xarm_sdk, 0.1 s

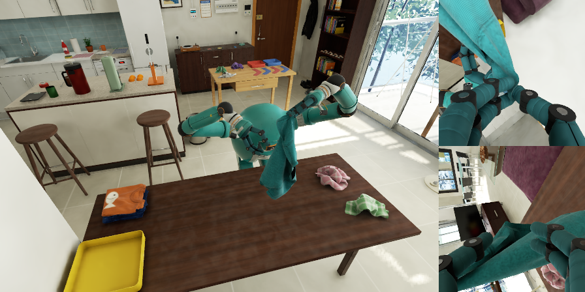R 540 -217 399, 69 52 -50, -40 -30 -86, 45, tips 0 -32 146, 12 31 147, -12 30 146. L 531 -99 534, 26 -90 -35, 75 -4 66, 0, tips 0 7 146, 12 -5 146, -12 -3 148. Base. Camera 1263 -533 959, -80 15 -58, 21 98 -5
right.set_servo_cartesian([540.2, -217.3, 399.1, -120.2, 0.1, -52.9])
right.set_gripper_position(305)
right.move_thumb(0.0, -32.0, 145.5)
right.move_index(11.5, 30.6, 146.6)
right.move_middle(-11.5, 30.1, 146.4)
left.set_servo_cartesian([530.8, -98.9, 533.9, 117.6, 41.7, 35.1])
left.set_gripper_position(0)
left.move_thumb(0.0, 7.1, 146.1)
left.move_index(11.5, -5.1, 146.5)
left.move_middle(-11.5, -3.5, 147.7)
base.move(0.0, 0.0, 0.0)

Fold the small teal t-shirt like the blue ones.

right.set_servo_cartesian([540.2, -217.4, 399.1, -120.2, 0.1, -52.9])
right.set_gripper_position(312)
right.move_thumb(0.0, -32.1, 145.6)
right.move_index(11.5, 31.1, 146.3)
right.move_middle(-11.5, 30.3, 146.1)
left.set_servo_cartesian([530.7, -98.8, 534.1, 117.6, 41.7, 35.1])
left.move_thumb(0.0, -5.3, 139.6)
left.move_index(11.5, 3.7, 142.4)
left.move_middle(-11.5, 8.5, 142.0)
base.move(0.0, -0.1, 0.0)
